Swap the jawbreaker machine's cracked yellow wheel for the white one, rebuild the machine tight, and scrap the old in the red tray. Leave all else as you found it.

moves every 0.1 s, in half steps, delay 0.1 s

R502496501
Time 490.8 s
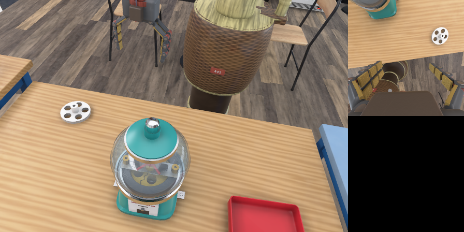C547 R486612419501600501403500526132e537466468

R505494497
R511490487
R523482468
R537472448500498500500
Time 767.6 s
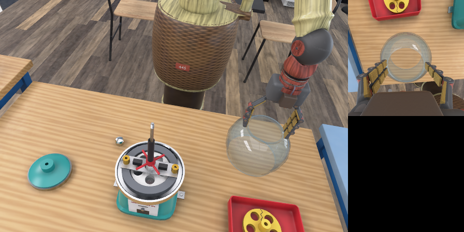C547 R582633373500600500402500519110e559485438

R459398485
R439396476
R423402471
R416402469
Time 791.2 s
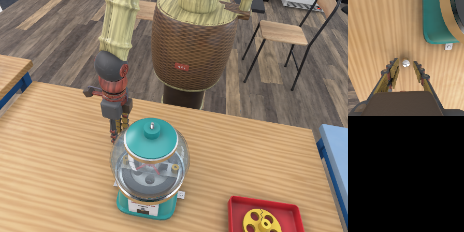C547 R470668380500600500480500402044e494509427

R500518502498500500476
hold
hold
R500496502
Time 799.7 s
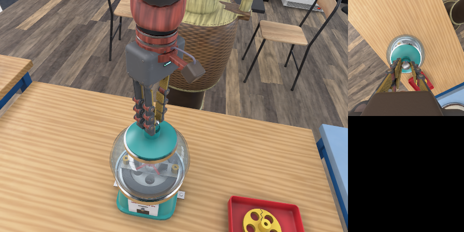C547 R499598338500600500573500568028e518482432

R498498507500606500500
R498498507500586500510
R498498507500552500500
hold
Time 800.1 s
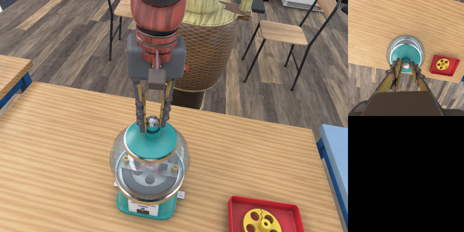C547 R499598338500600500600500503028e518482432

hold
hold
hold
hold
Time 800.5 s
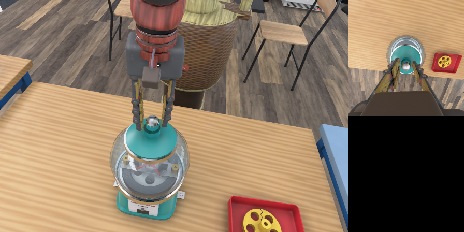C547 R498598339500600500600500501038e518482432

hold
hold
R499496502500468500500
R499496502500432500500
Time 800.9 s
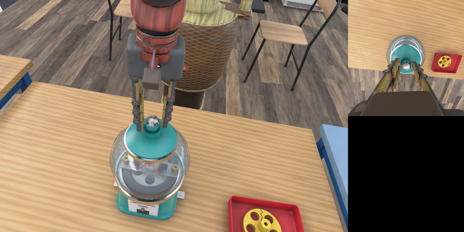C547 R498598339500600500600500510038e518482431

R499496502500404500500
R499496504500390500500
R499496504500382500500
R499496502500380500500
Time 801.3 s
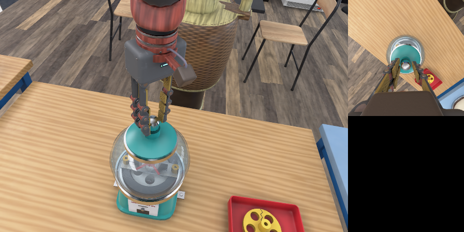C547 R499598339500600500565500576038e518482431

R499496502500380500500
R497496503500380500500
R497496505500380500500
R499496502498380500500
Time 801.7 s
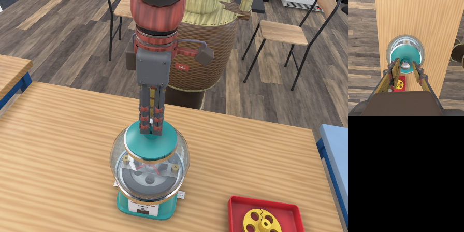C547 R498598339500600500483500599038e518482431

R499496502498380500500
R499496502500380502500
R499498502500380502500
R499498502500380500500
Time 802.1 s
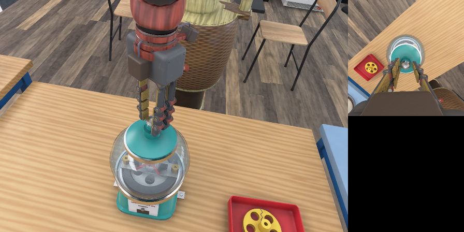C547 R498598339500600500420500560038e518482432

R499496504500380500500
R499496502500382500500
R499496502500382502500
R499498502500380502500
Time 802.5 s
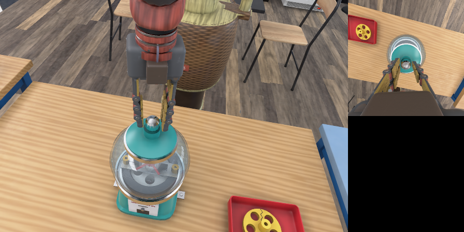C547 R498598339500600500406500467038e518482431

R499496502500380500500
R499496502500380500500
R499496502500380500500
R499496504500380500500
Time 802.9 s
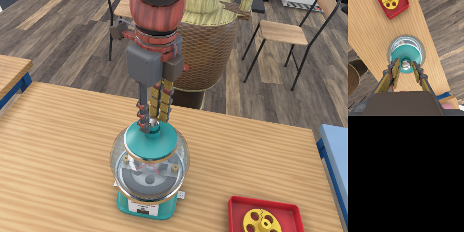C547 R498598339500600500465500406038e518482431

R499496502498380500500
R499496502498380500500
R499498504500380500500
R501496504500384502482
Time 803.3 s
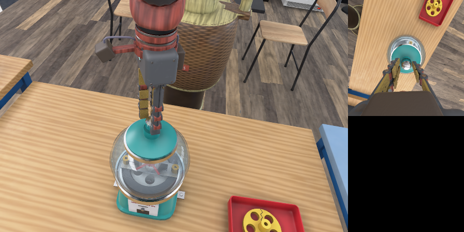C547 R498598339500600500540500408038e518482432

R499496502500396500500
R499496502500416500500
R499498502500450500500
R499496504498486500500
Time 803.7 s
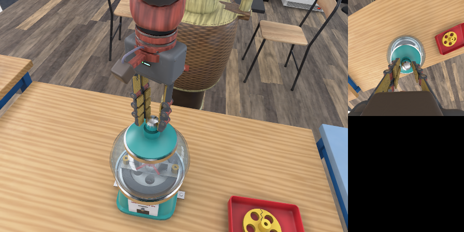C547 R499598338500600500590500456030e518482431

R499496504500530500500
R497496505500566500500
R497496505500596500500
R497496505500612498500
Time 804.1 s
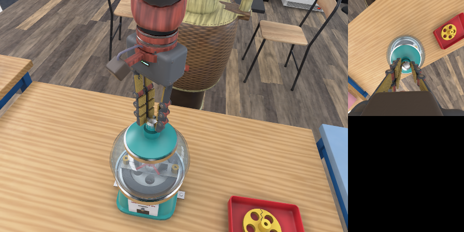C547 R499598338500600500566500425028e519482432

R497496505500620498500
R497496505500622498500
R497496505500622500500
R497496505500622498500
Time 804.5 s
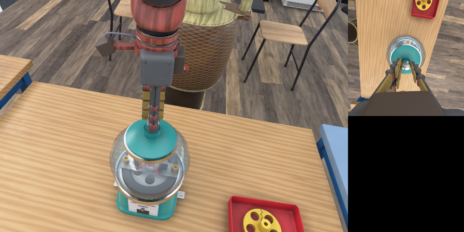C547 R499598338500600500485500401028e519482431

R498496507500622498500
R498496507500622500500
R498496507500622500500
R498496507500622500500
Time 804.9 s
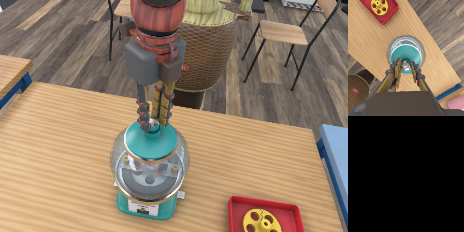C547 R499598338500600500415500448028e518482432

R498496507500622500500
R498496507500620498500
R498496507500620498500
R498496507501622498500
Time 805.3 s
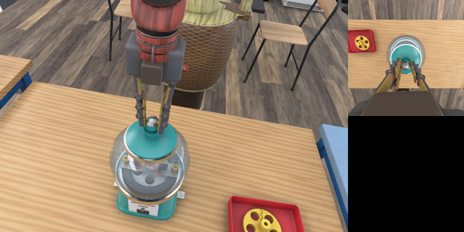C547 R498598338500600499405500531028e519482432

R498496507501622498500
R498496507500622498500
R499496506500622498500
R499496506500622498500
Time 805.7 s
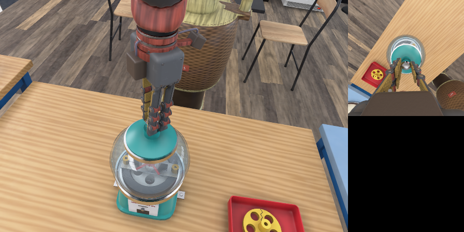C547 R498598338499600500463500593028e519482431

R499496506500622498500
R499496506500622498500
R499496506500622498500
R499496506498622499500
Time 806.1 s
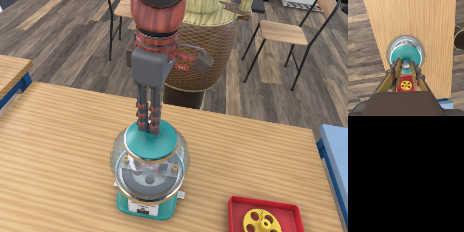C547 R498598338500600500538500592028e519482431

R499496504500622500500
R499496504500618500500
R499496504500606500500
R499496504500586498510
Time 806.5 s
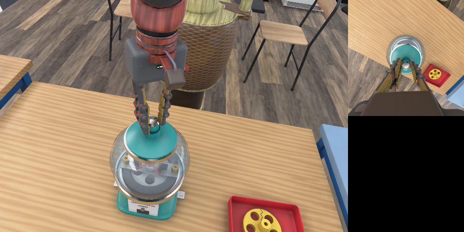C547 R499598338500600500597500524028e518482431

R499496504500550500500
R499496504500520500500
hold
hold
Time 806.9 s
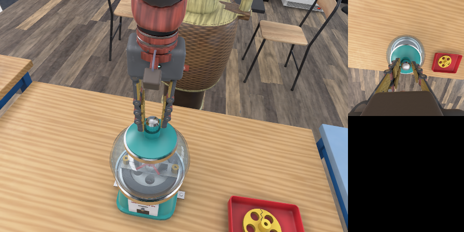C547 R499598339500600500600500501038e519482432

hold
hold
hold
R499496504500466500500
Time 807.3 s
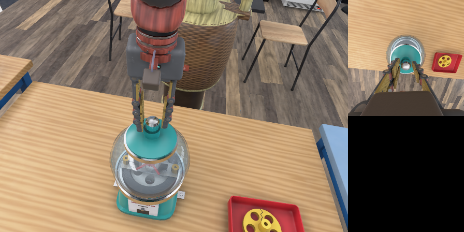C547 R499598339500600500600500501038e519482431

R499496504500432500500
R499496502500404500500
R497498503500390500500
R497498503500382500500
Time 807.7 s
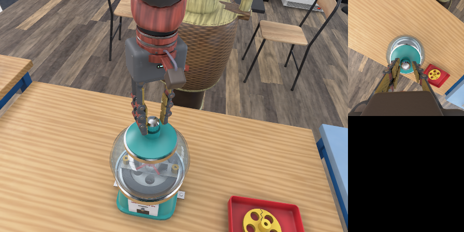C547 R499598339500600500580500560038e518483431

R499496504500380500500
R499496504500380500500
R499496502498380500500
R499498502498380500500
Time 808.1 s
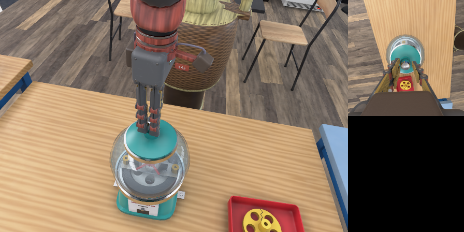C547 R498598339500600500505500600038e518482431

R499496502500380502500
R497496505500380502500
R499496502500380500500
R499496502500380500500
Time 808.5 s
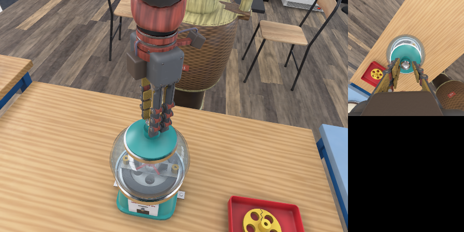C547 R498598339500600500427500568038e518482432

R499496502500380500500
R499496502500380502500
R499498502500382502500
R499496502500382500500
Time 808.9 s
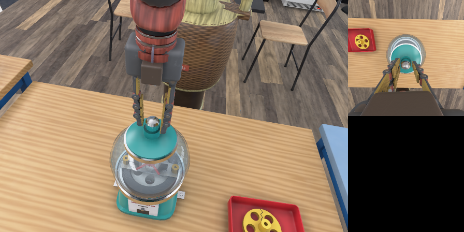C547 R498598339500600500401500488038e518482431

R499496502500380500500
R499496502500380500500
R499498502500380500500
R499498502498380500500
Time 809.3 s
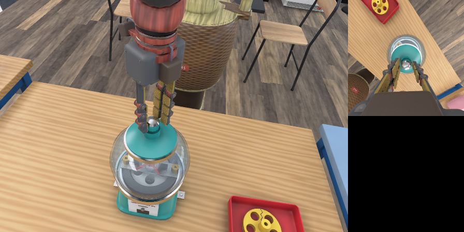C547 R498598339500600501446501416038e518483431

R499496502498380500500
R499496504500380502500
R499496504500380502500
R500498502500380500500
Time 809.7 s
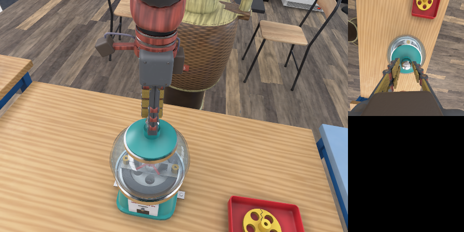C547 R498598339500600500519500402038e518483431

R499496502500384500482
R499496502500396500500
R499496504500416500500
R499496504500450500500
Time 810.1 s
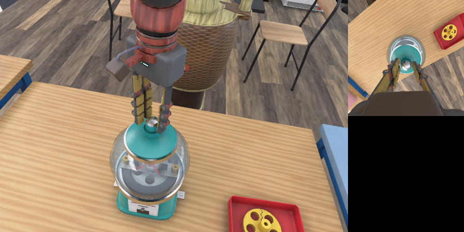C547 R498598338500600500583500445038e518483431

R499496504498486500500
R499496502498530500500
R497496503500566498500
R497496503500594498500
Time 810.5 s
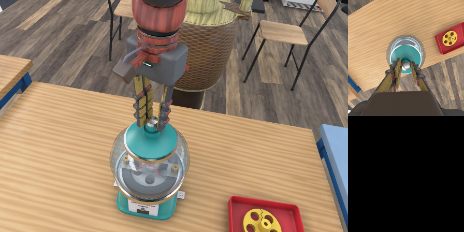C547 R499598338500600500578500438029e518482431

R497496503500612500500
R497496503500620500500
R497496505500622498500
R495496505500622498500
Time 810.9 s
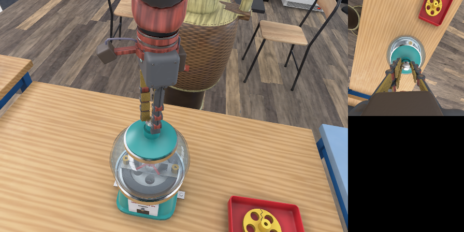C547 R499598338500600500507500400028e518482431

R495496505500622500500
R495496505500622500500
R496496507500620500500
R496496507500620500500
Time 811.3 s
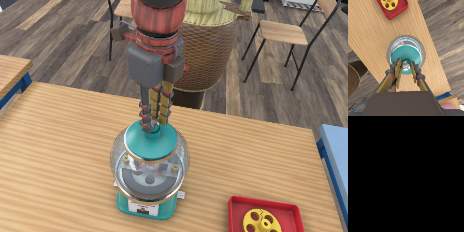C547 R499598338500600500436500423028e518482431

R496496507500622500500
R496496507500622500500
R498496509500622498500
R498496509500620498500
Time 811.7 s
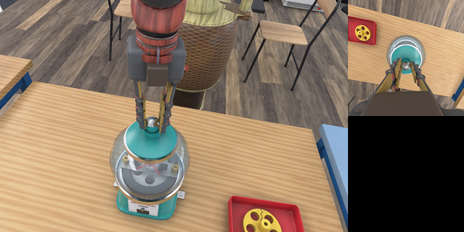C547 R498599338500600499401500511028e518482432

R498496509501620498500
R498496509501622498500
R498496509501622498500
R500496508500622498500
